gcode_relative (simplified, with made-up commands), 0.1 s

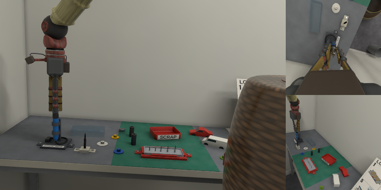R 810 15 949, 0 0 -100, -81 59 0, 19. Camera 97 529 1197, 54 -81 -21, -82 -56 7

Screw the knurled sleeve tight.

G91 G1 X0.0 Y0.0 Z0.0 A0.0 B0.0 C-10.0 S34.8
